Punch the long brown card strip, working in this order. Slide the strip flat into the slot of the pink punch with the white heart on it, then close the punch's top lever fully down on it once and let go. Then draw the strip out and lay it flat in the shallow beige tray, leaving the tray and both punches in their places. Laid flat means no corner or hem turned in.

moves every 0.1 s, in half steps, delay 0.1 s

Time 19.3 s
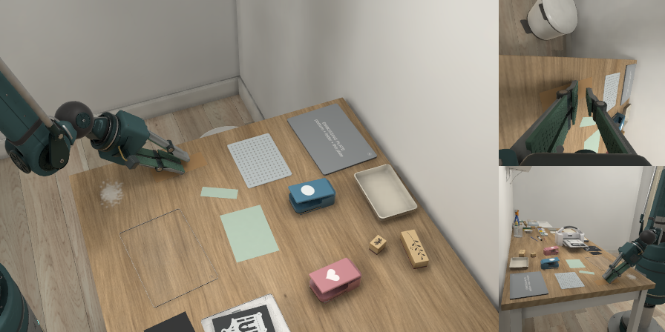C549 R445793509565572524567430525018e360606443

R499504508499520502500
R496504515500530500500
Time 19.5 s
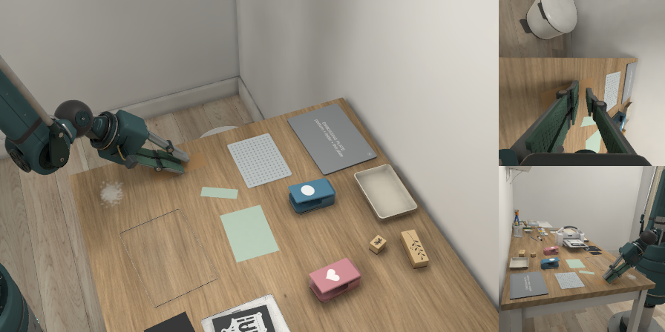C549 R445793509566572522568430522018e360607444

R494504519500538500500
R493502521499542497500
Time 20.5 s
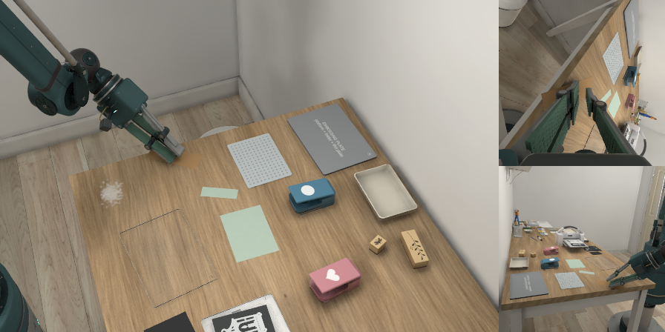C549 R441793519565569469562428469018e361615469

R493504521498542499500
R496502515498534499500
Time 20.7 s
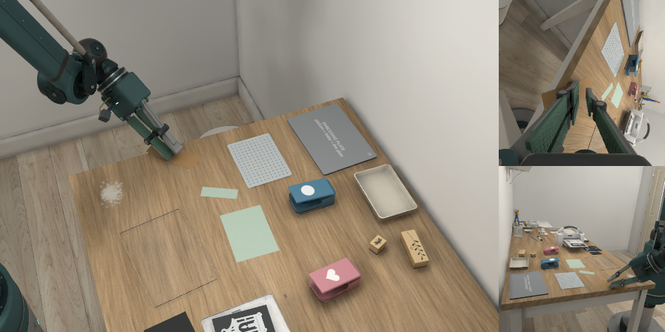C549 R440794521559569458556427460018e362618474

R497502512498524499500
R498502506500514500500
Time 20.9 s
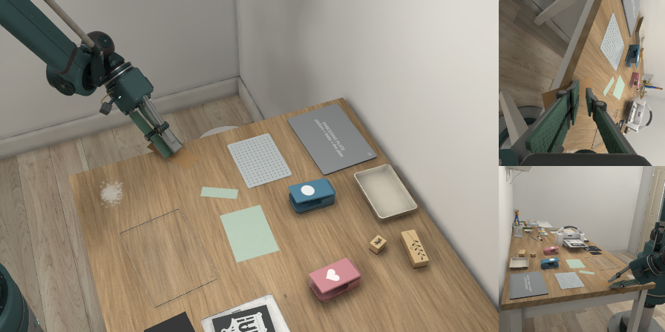C549 R440794523555568451550427454018e364620478

hold
hold
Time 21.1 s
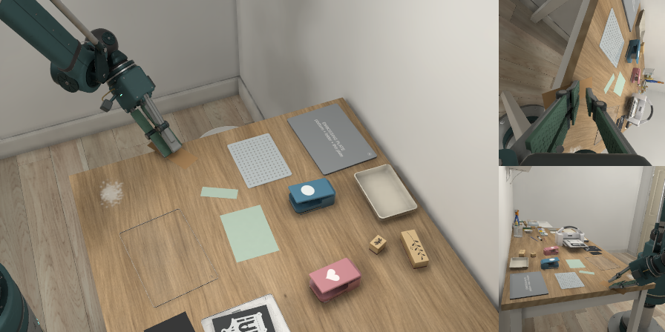C549 R440794523553568449549427453018e365621480

hold
R497492503
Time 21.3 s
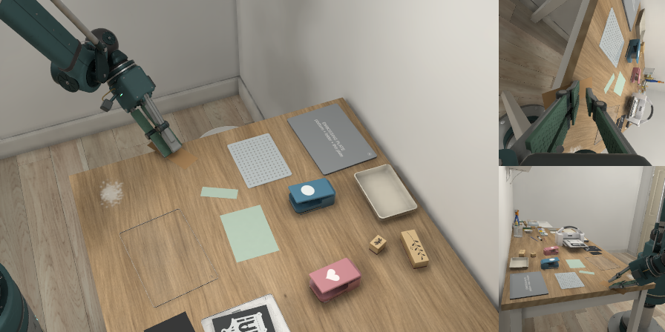C549 R440794523553568449549427452018e365621480

R489482510498498499500
R466480529495494496500
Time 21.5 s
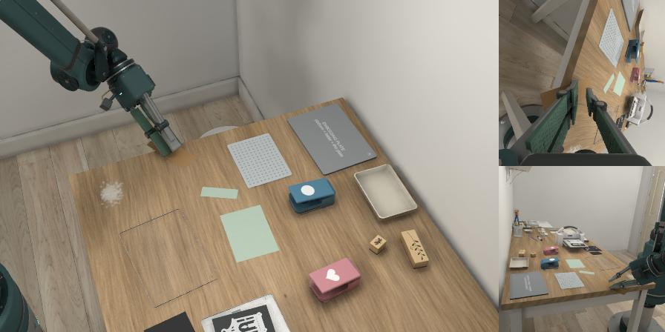C549 R439792524553568449549427453020e365621479

R445484546492490492500
R443488545492490492500
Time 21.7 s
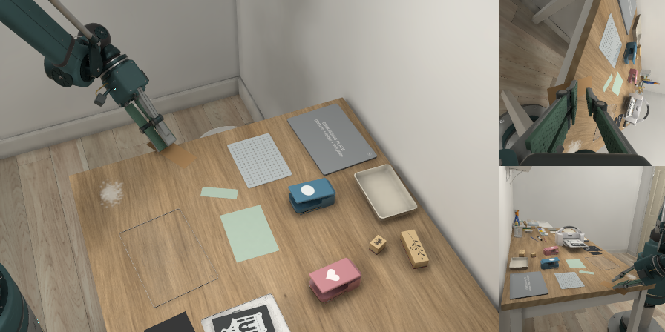C549 R434790528556566449549425456020e362621480

R456494536494494493500
R476498520497498497500
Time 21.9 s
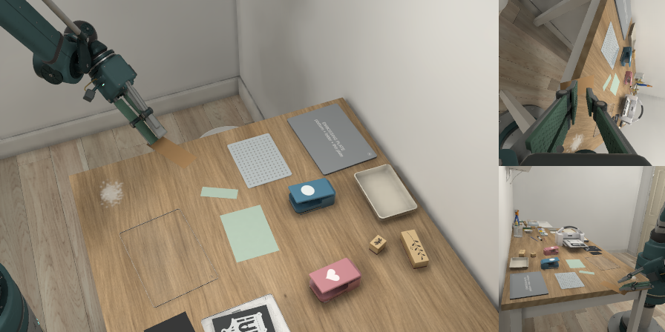C549 R429789532560563450548422459020e358622483

hold
hold
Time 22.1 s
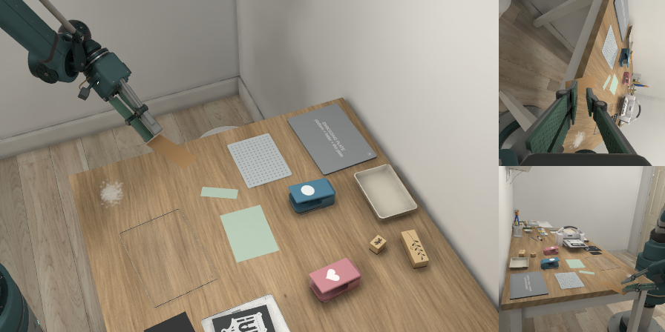C549 R427789534561561450547421460020e356623485

R497500503499500502540
R493500506500500500540
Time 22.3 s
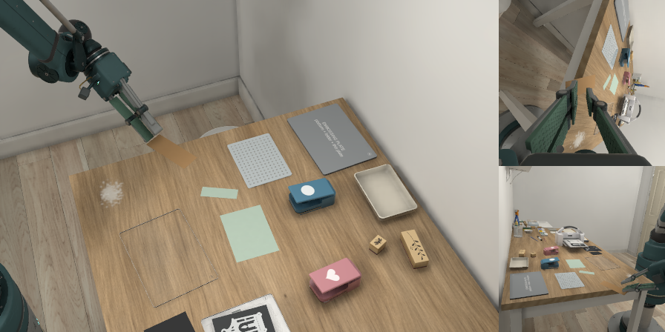C549 R427789534560562450547421460020e356623485

R492500508500500500540
R493500506500500500540
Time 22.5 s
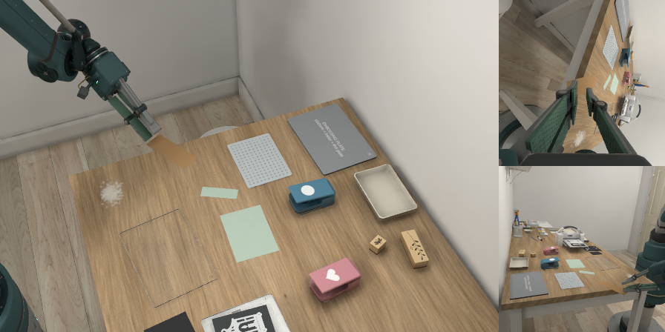C549 R426789535561562450547421461025e356623485

R494500504500500500540
R497500501500500500522
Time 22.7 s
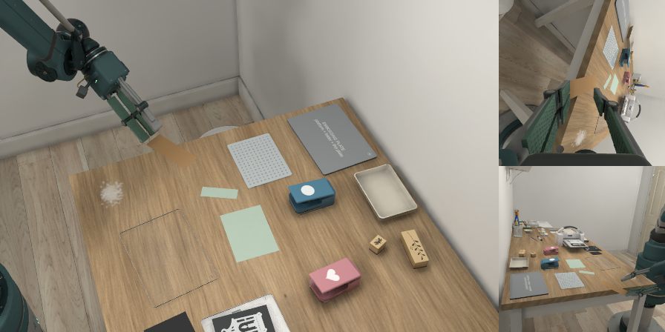C549 R425789536561562450547421461059e356623485

hold
hold
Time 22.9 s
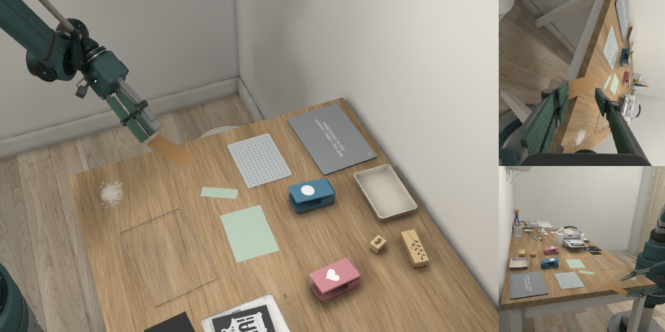C549 R425789536561561450547421461068e355623486

hold
hold
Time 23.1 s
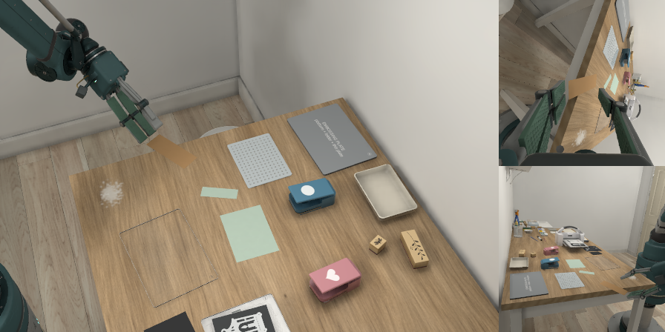C549 R425789536561562450547421461077e355623485

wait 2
R505506498
R509512495
R513516490
